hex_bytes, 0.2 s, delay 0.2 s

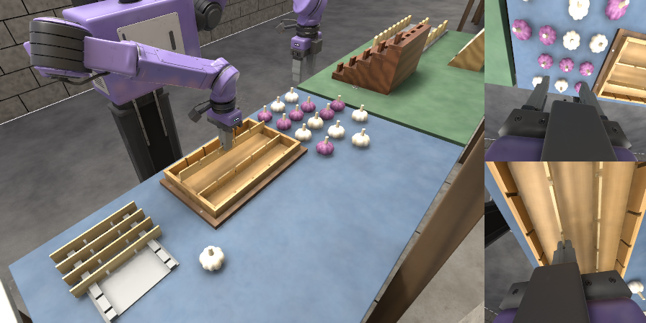R -74 518 667, -3 100 -2, 72 0 -69, 3. L 178 409 882, 0 100 0, -69 0 -72, 60. Base. Camera 582, -3 66 75, 100 5 0

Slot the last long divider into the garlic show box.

7F37FD840801812801FFF8008008008008008005C9800800800
